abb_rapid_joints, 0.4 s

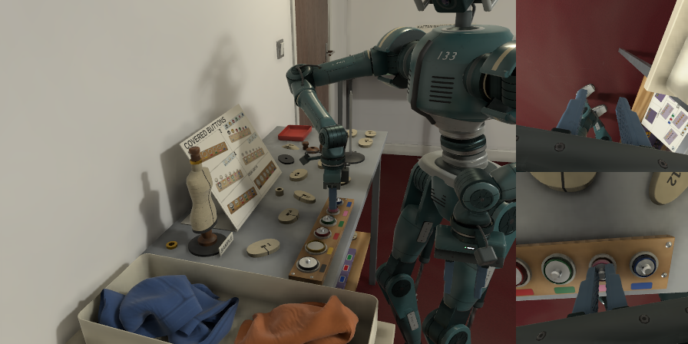R joints 80 28 -110 111 -109 71 -61, 358 -80 47, 1 0 -100, -51 -86 0, 11. L joints 79 87 -98 114 -99 73 -102, 342 418 103, -1 0 -100, 76 -65 -1, 40. Torso joints 480. Base. Camera 876 932 661, -26 -88 -40, -95 31 -8
T_ROB_R: MoveAbsJ [79.9,28.4,-109.8,111.5,-108.7,70.9,-61.4], vmax, fine, tool0;
T_ROB_R: g_MoveTo 10.7;
T_ROB_L: MoveAbsJ [78.5,87.1,-98.5,114.4,-98.8,72.5,-102.2], vmax, fine, tool0;
T_ROB_L: g_MoveTo 39.7;
Set_torso [480.2];
Set_base [0.0,0.0,0.0];

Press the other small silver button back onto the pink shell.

T_ROB_R: MoveAbsJ [79.5,28.3,-110.1,111.1,-109.1,70.5,-61.4], vmax, fine, tool0;
T_ROB_R: g_MoveTo 20.7;
T_ROB_L: MoveAbsJ [78.5,87.1,-98.5,114.3,-98.9,72.5,-102.2], vmax, fine, tool0;
Set_base [-0.1,-0.1,0.0];
